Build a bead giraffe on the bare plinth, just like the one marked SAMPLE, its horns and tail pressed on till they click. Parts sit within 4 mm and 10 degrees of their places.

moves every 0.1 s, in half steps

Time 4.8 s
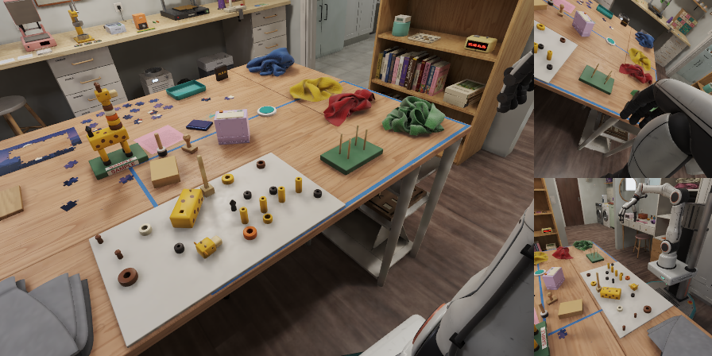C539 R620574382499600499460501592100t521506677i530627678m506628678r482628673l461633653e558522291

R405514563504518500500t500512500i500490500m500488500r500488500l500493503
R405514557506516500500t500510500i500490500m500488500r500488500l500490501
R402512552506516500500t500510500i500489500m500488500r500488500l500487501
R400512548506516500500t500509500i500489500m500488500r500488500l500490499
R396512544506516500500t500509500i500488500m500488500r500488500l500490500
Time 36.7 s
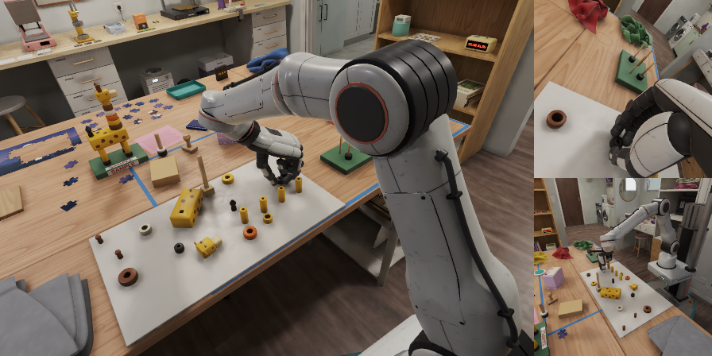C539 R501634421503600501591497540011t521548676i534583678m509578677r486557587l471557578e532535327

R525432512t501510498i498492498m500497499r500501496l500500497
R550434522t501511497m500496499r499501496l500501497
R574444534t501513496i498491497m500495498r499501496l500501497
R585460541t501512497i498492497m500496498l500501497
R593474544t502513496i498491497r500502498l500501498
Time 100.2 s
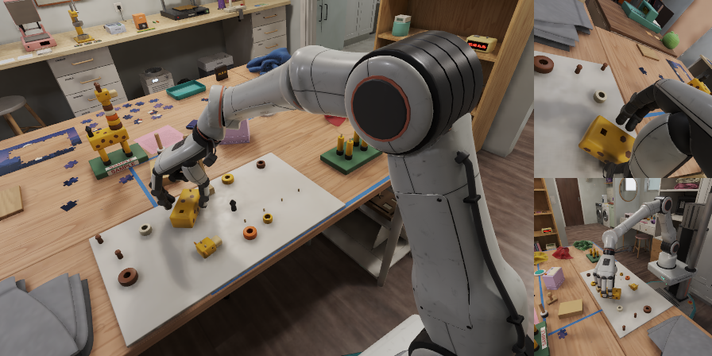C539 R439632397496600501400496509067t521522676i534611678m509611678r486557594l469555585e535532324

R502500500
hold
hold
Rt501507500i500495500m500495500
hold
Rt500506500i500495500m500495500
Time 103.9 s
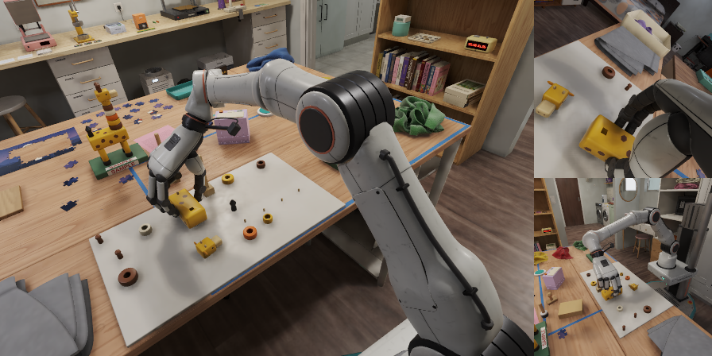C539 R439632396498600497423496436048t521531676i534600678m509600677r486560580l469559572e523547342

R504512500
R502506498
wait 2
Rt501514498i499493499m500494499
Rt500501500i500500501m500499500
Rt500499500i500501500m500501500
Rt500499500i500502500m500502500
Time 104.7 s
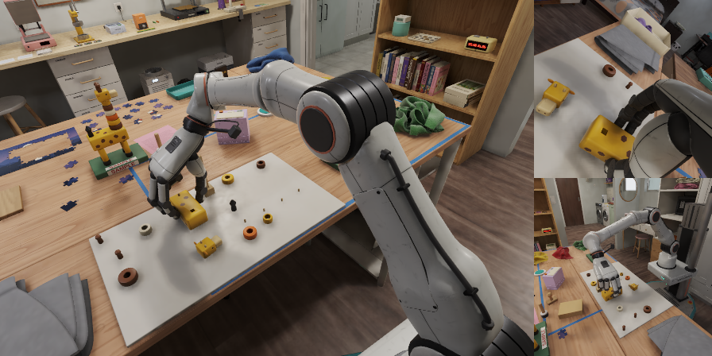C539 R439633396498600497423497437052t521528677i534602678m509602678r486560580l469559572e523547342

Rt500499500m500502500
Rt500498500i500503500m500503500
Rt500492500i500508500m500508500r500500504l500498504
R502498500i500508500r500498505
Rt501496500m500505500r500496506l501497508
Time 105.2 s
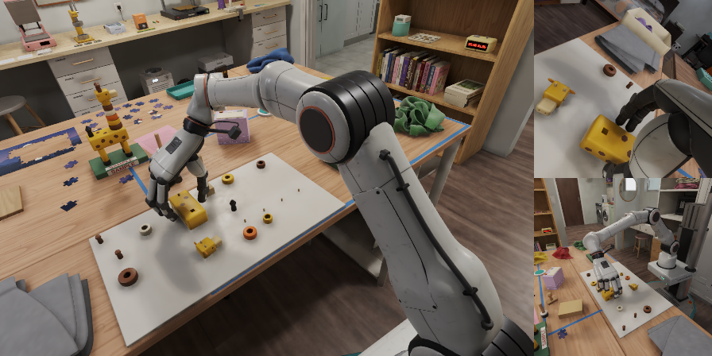C539 R439633396498600497423496437068t521521677i534610678m509610678r486559584l469557576e523547342

Rr500498507l501499505
Rt500501500r500499506l500500504
Rr500501505l500500502
R502488498r500500503l501499503
R502472498r500500503l501500502
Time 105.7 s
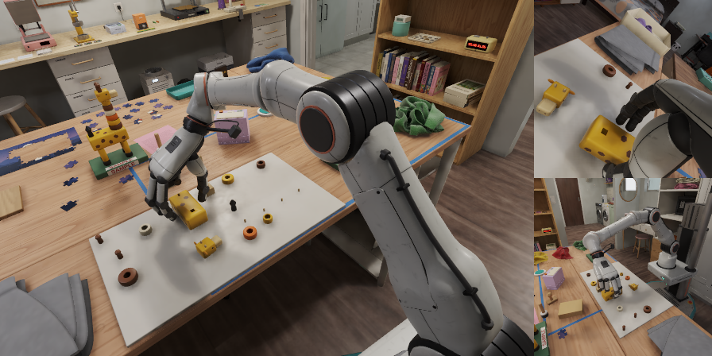C539 R439632396498600497423496437068t521522677i534611678m509611678r486557592l470556583e523547342

R502454498500508502500l501500502
R502444500500518500500
R502452500500528500500
R502472498500534500500
R502488498500536500500
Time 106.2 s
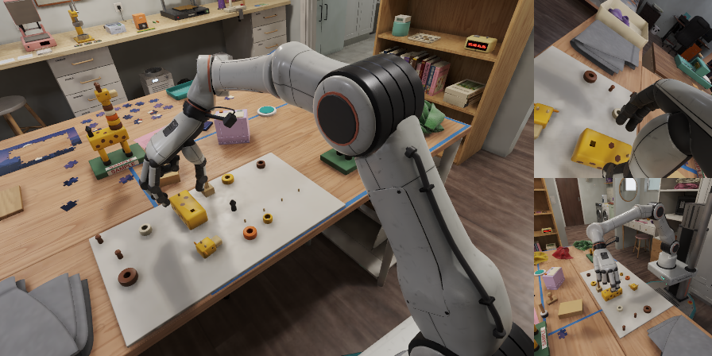C539 R439621396497600498410497456068t521522677i534611678m509611678r486557594l470556584e528541336

R502492498502536502500
R502492498502536502500
R504492498502536500500
R502492500502538500500
R502492498502536502500
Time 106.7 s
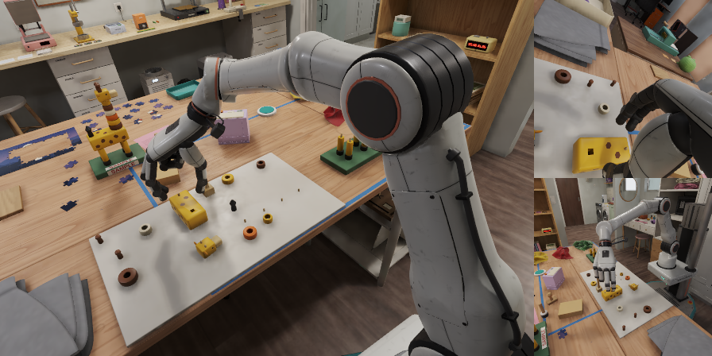C539 R439620396497600499401497490068t521522677i534611678m509611678r486557594l470556584e534533326

R502492498502536502500
R502492498502536500500
R502490498502536500500
R502492498502536500500
R502492498502536500500
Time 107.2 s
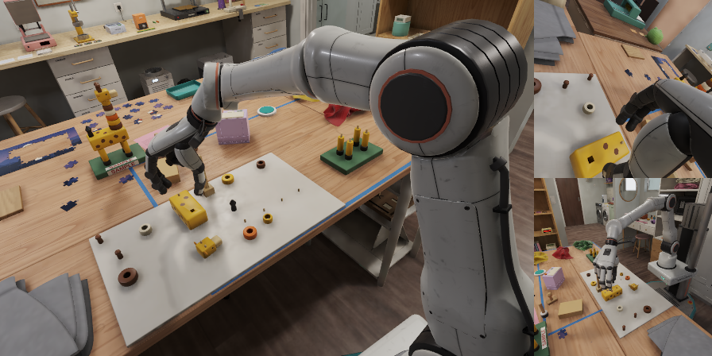C539 R439618396497600500403497524068t521522677i534611678m509611678r486557594l470556584e539529318

R500492498502536500500
R500490498502536500500
R502490496502536500500
R502492498502536500500
R500492498502536500500
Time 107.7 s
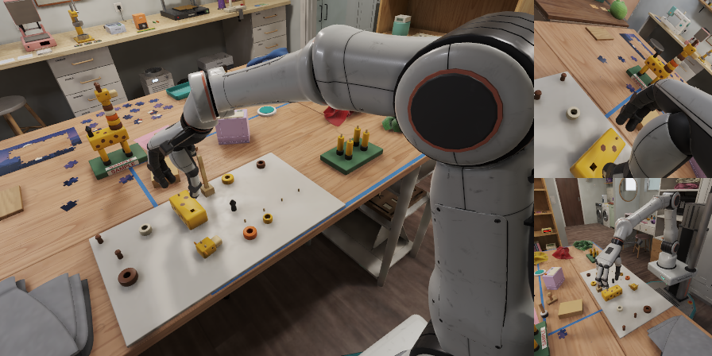C539 R439617396496600501418496557068t521522677i534611678m509611678r486557594l470556584e542526311

R500492498502536498500
R502492496502534498500
R502494498500534498500
R502492500500536498500
R500492500502536498500
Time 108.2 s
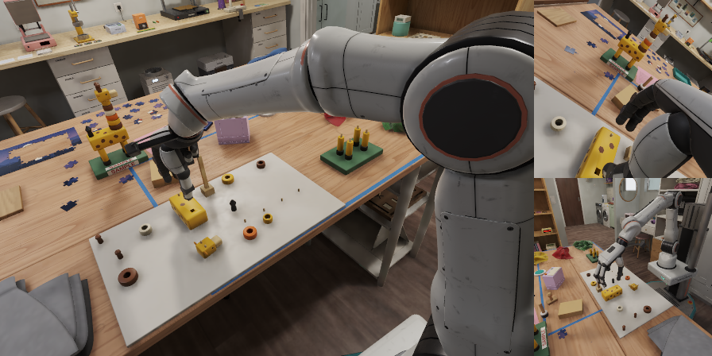C539 R439615396497600502442496581068t521522677i534611678m509611678r486557594l470556584e542525307

R502492498502536498500
R502494498500538498500
R502494500500538498500
R502494500502536498500
R502494498500536496500
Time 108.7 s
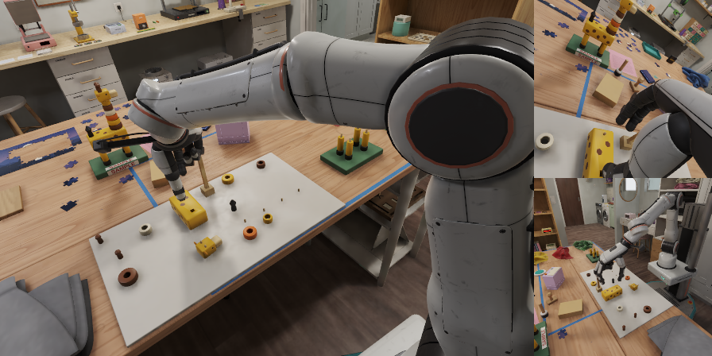C539 R439614396498600504473496596068t521522677i534611678m509611678r486557594l470556584e539526307

R500492500500536496500
R502494500500536498500
R502494500500536498500
R502494500500536498500
R502494500498536498500
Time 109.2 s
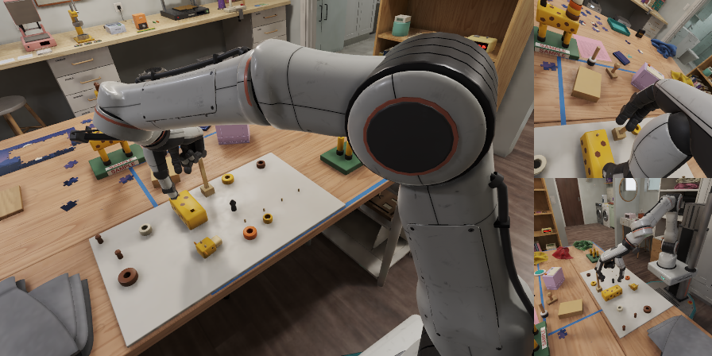C539 R439612396499600504508496600068t521522677i534611678m509611678r486557594l470556584e531529309

R502494500498536498500
R502494500500536498500
R502494498500538496500
R502494498498538496500
R502494500498536498500
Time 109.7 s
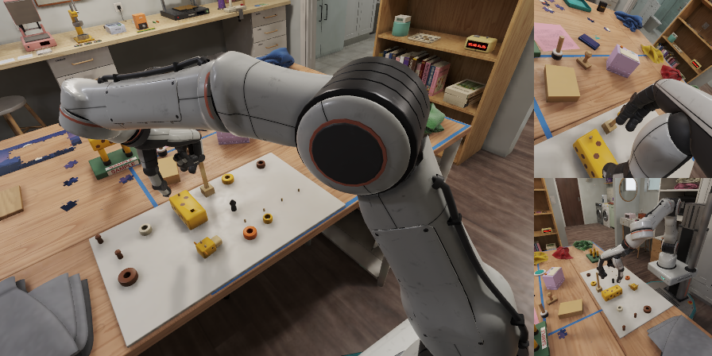C539 R439610396501600504542496591068t521522677i534611678m509611678r486557594l470556584e521534313

R504494500498536498500
R504494500498536498500
R502498500498536498500
R502502500498536498500
R504522500498532498500
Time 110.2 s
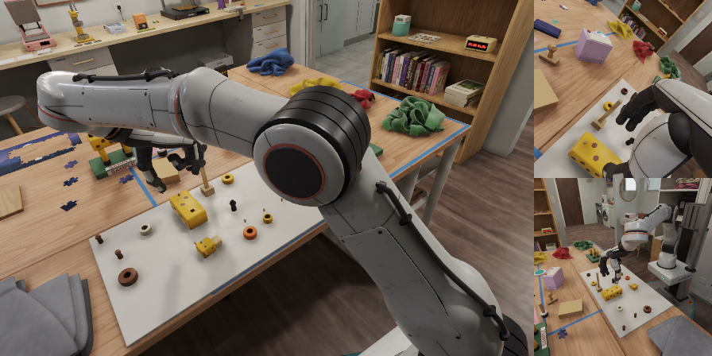C539 R439610396503600503570496571068t521522677i534611678m509611678r486557594l470556584e510542318

R504554498498526500500
R504568498500516500500
R502556500500506498500
R502532498
hold
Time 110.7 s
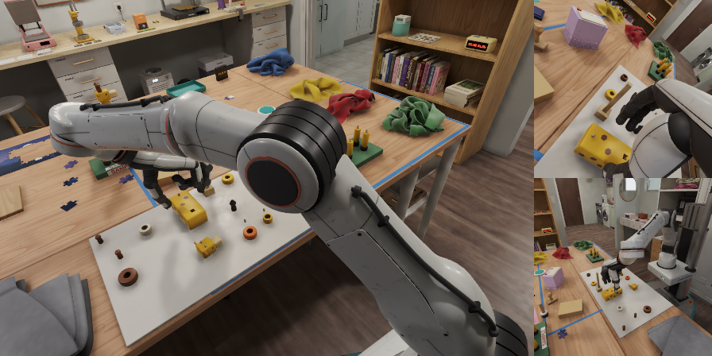C539 R439623396504600502577496564068t521522677i534611678m509611678r486557594l470556584e505547321

hold
hold
hold
R506508498500502502500
R510518499500502504500
R510530499
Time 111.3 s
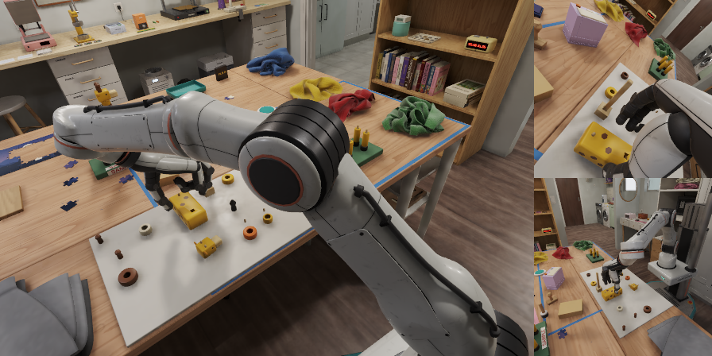C539 R440625396502600502577497563068t521522677i534611678m509611678r486557594l470556584e506547321

R506534498
R502532498
R502522500
R502510500
hold
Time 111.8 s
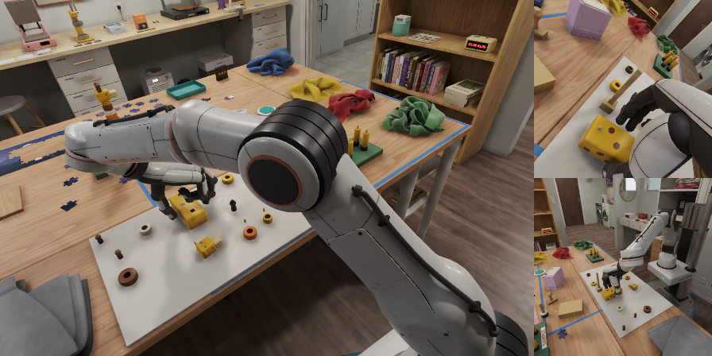C539 R440633396502600502577497563068t521522677i534611678m509611678r486557594l470556584e506547322

hold
Rt500503500i500497500m500497500
Rt500505500i500494500m500495500
Rt500505500m500495500
Rt500505500i500494500m500495500
Rt500504500i500494500m500495500
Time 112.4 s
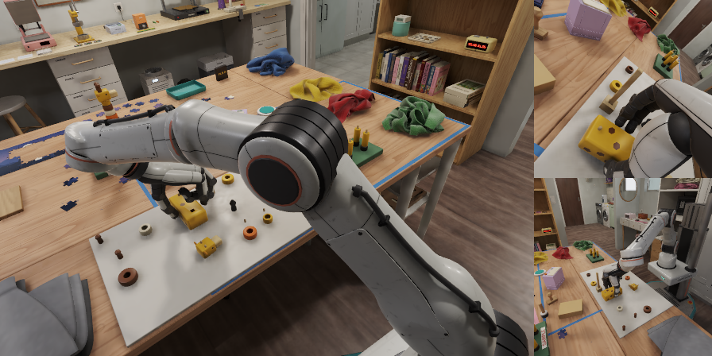C539 R440633396502600502577497563058t521526677i534605678m509606678r486557594l470556584e506547321

Rt500499500i500494500m500495500
Ri500494500m500495500
Ri500499500m500495500
Rm500495500
Rt501506499i500496499m500499499
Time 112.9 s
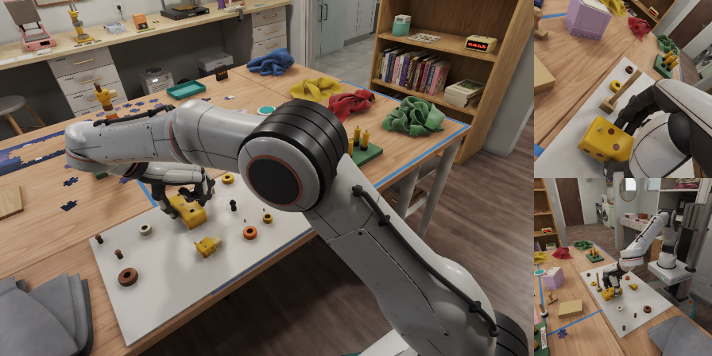C539 R440633396502600502577497563052t521525677i534600678m509598678r486557594l470556584e506547322

Rt501517497i499490498m500495498r500501497l500500498
Rt502527495i498486497m500490496r500500496l500500496
R502496498t502529494i498485497m500488496r500500496l501501496
R502486498t502529494i498484496m499487496r500500496l501501496
R502472500r500500496l501501497
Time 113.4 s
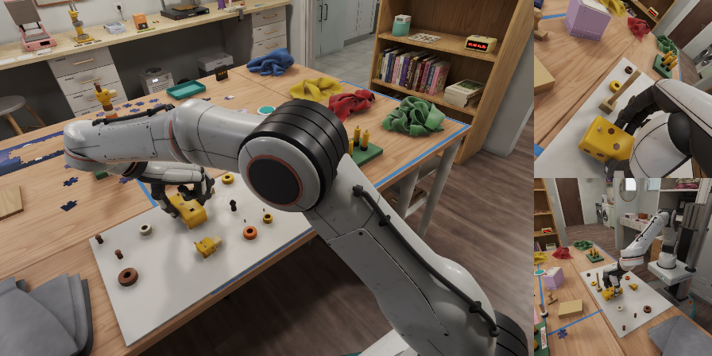C539 R440631396502600502577497563048t521528677i534597678m509598677r486557588l470557579e506547321

R502448500r499500496l500501497
R502426500r499501496l500501497
R504408500
R506396500500498500500r500501496l500501497
R519398508500494500500
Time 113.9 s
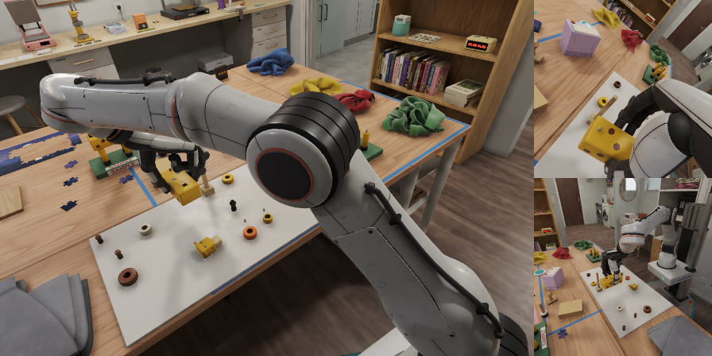C539 R441609396502600502576497564048t521528677i534597678m508597677r486558582l469559574e508544320

R539408517498486498500r500501497l500501497
R564430529498478498500
R583452537500470500500r500502498
R595476542502466502500
R599490544502466502500
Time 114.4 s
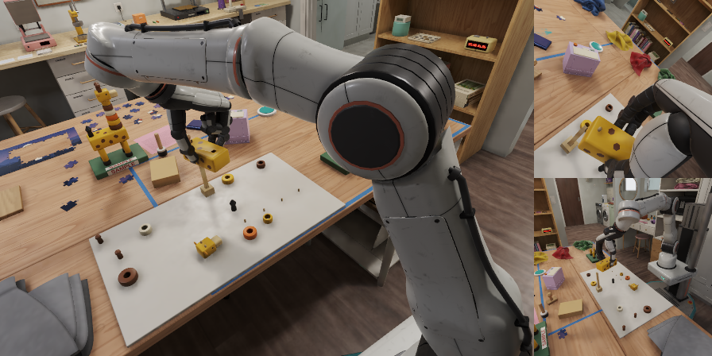C539 R460596406502600502558498581048t521528677i534597678m508597677r486560579l469559572e526532315

R599500544502466500500
R599500544502464500500
R599500544502464500500
R599502544504466500500
R597502542504466500500
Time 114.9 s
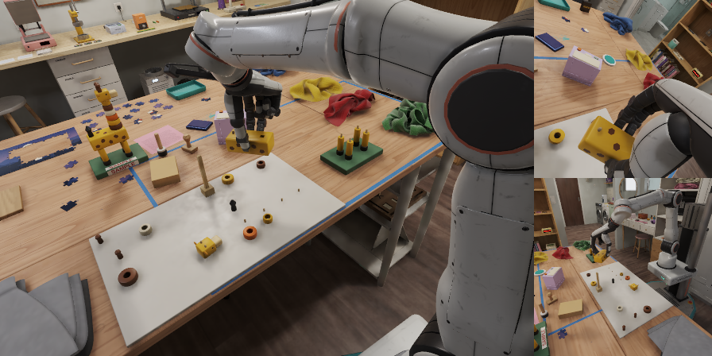C539 R487597418501600502527498596048t521528677i534597678m508597677r486560579l469559572e547524307

R597502542504466500500
R599502544502466500500
R599502546502466500500
R597500546504466500500
R595502542504468500500
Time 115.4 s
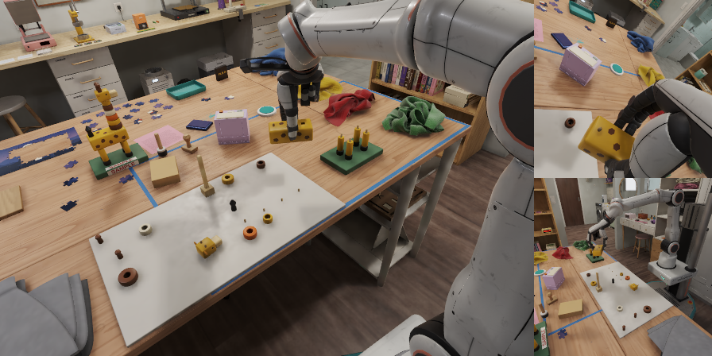C539 R510598430501600502497498600048t521528677i534597678m508597677r486560579l469559572e556523301

R593502542504470502500
R587502541502470502500
R585502541502470500500
R585502539502472500500
R589502539502470500500
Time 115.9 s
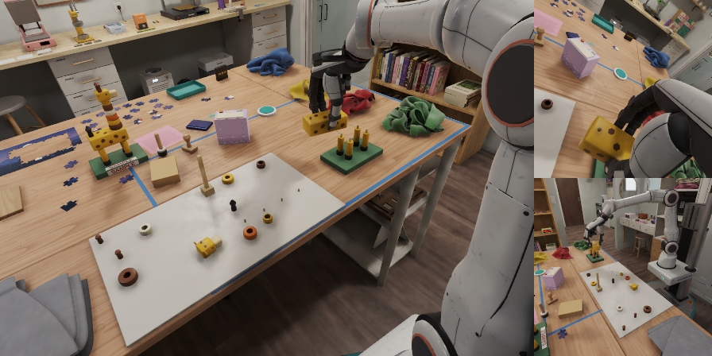C539 R535599442499600502465497594048t521528677i534597678m508597677r486560579l469559572e559524308

R591504541502468500500
R595506544502466500500
R591512541500468500500
R574518532500474500500
R543528517500486498500
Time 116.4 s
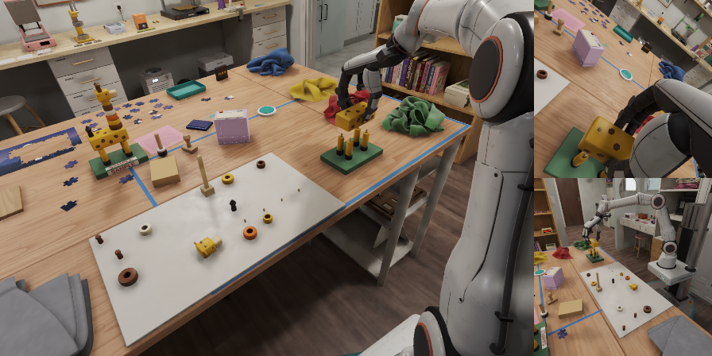C539 R558603453498600502440497580048t520528677i534597678m508597677r486560579l469559572e566529326

R514528505500496498500
R502516498
hold
R500496498502500500500
Rt504529493r499501500
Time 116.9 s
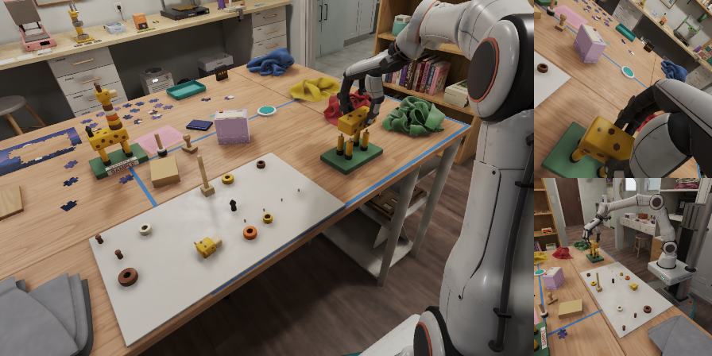C539 R558606454498600502439497579048t520528677i534597678m508597677r486560579l469559572e566530328

hold
hold
hold
R496496496
hold
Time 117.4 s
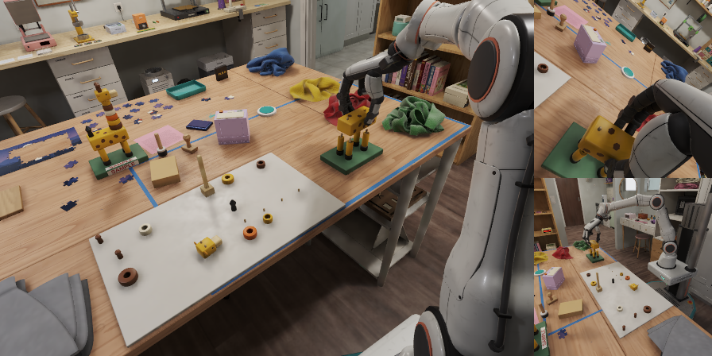C539 R558606453498600503439497579048t521528676i534597678m508597677r485561580l469559572e566530328

hold
hold
R498510500
R498522504
R498526504498500500500
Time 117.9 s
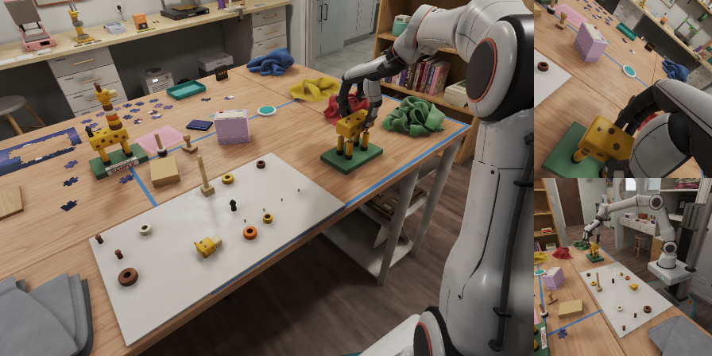C539 R558610454498600502439497579048t521528676i534597678m508597677r485561580l469559572e566530328

R500522502
R500518498
R500518496
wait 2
R500502498t502521496i499488497m500490497
Rt500507499i500496499m500497499
Rt500499500i500501500m500501500
Rt500499500i500501500m500501500
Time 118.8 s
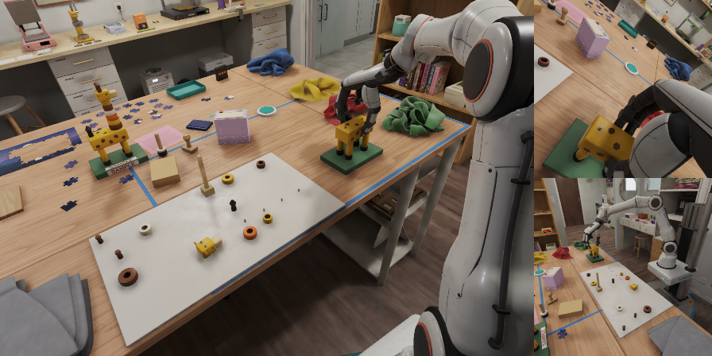C539 R557614454498600502439497579050t521527676i534599678m509599678r485561580l469559572e566531330

Rt500498500i500502500m500502500
Rt500498500i500502500m500502500
Rt500495500i499507500m500507500r500499502l500499502
Ri500509500m500508500r501496505
Rt500499500r500497509l501497507
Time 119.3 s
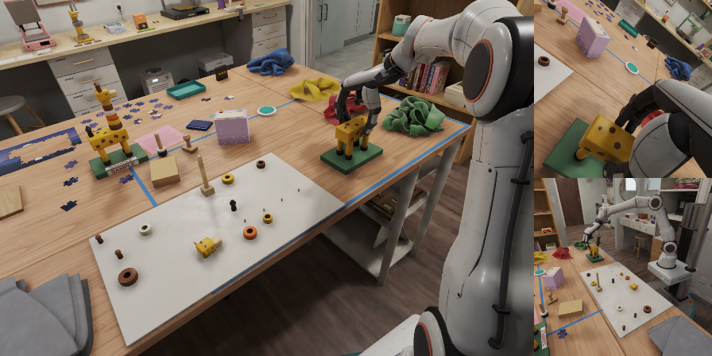C539 R558615454498600502439498579063t521522677i534606678m509606678r486559582l468558574e566531330

Ri500503500r500500506l501499504
R500494498t500502500r500500504l501498507
R500478498r500499504l501499506
R500460498r500499504
R500452498r500500503
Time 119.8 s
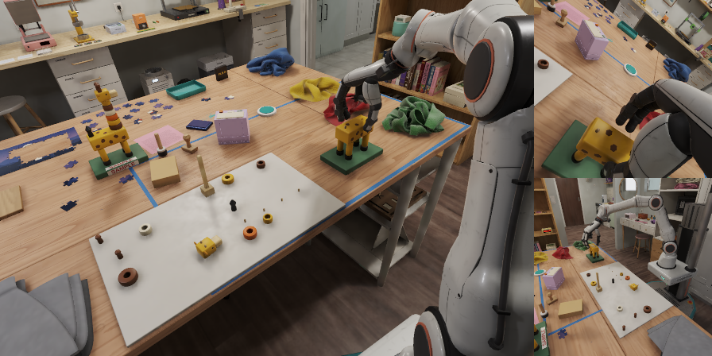C539 R558610454498600502439497579064t521524677i534609678m509609678r486557591l470555584e566530329

R500456498r500500502
R500472498
R500488498l500500501
hold
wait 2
Rt500496501i499506501m500494497
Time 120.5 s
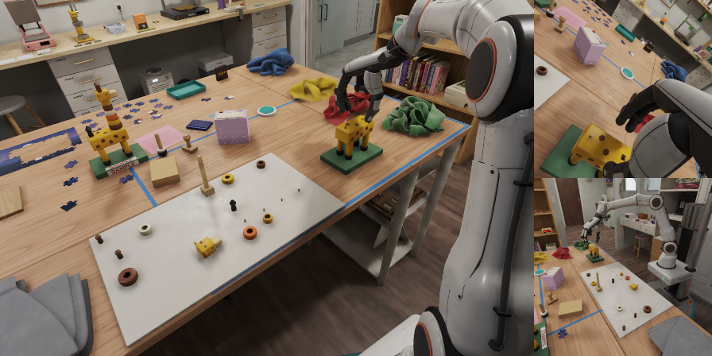C539 R558604454498600502439497579064t521524677i534609678m509609678r486557593l469556585e566530328

Rt500484502i496518502m499472482
Rt500472501i493528501m499461460
Rt500469498i491525498m500464442
Rt500478497i492519496m502484452
Rm501495477
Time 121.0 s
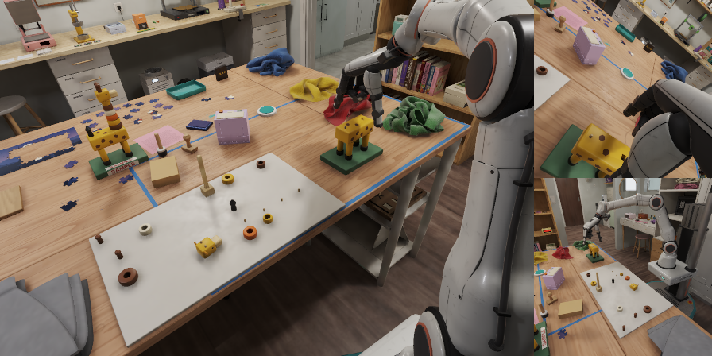C539 R558604454498600502439497579092t521488676i523640679m508562616r486557593l469556585e566530328

Rm500499491
Rm500500495
Rm500500496
hold
hold
hold
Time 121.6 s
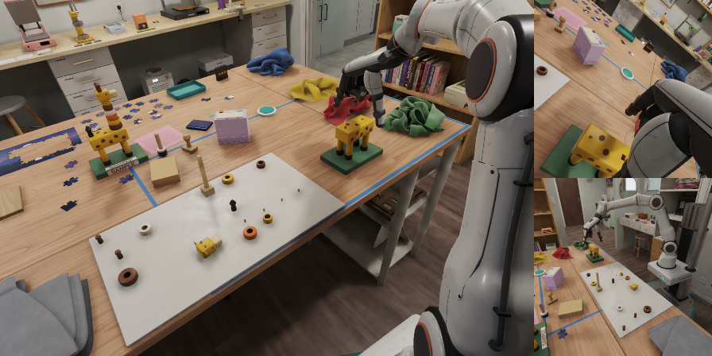C539 R558604454498600502439497579096t521485675i522644678m509562605r486557593l469556585e566530328

R491490491t500510501i499496500
R477484484500502500500t500516501i499490500
R452494470502506500500t500515501i500492500
R431514456502510500500t500512500i500494498
R420522447502510500500t500513500i500492499
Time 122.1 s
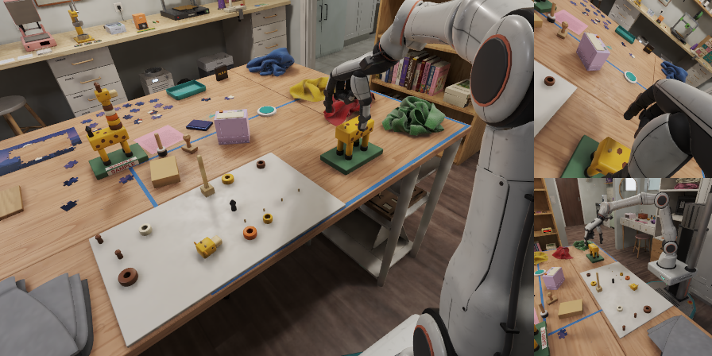C539 R546605447498600503444497583070t521505677i521631678m509562605r486557593l469556585e563527321

R412524445500510500500t500513500i500489500
R414524445500510500500t500512500i500487500
R412524445500510500500t500509498i500488500
R412524445502510502500t500509493i500488493
R412524445502510502500t501509486i501488485
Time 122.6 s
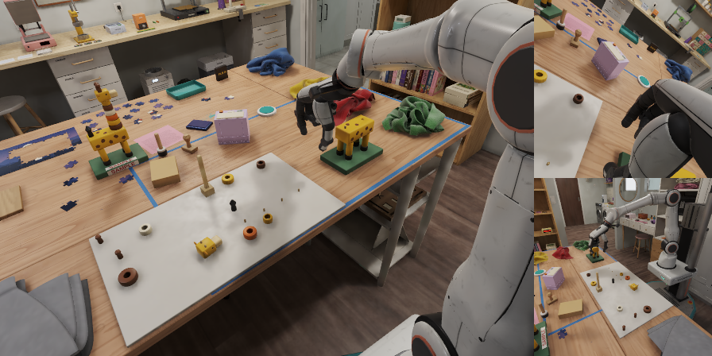C539 R522612432498600504453496588040t521524672i521609673m509562605r486557593l469556585e559523305

R414524445500510500500t500507487i502489480
R412524445500510500500t500503491i502490486
R412524445500510502500t502506491i502490494
R412526445500512502500t503511493i501494499
R412524445500512502500t502511496i501495500
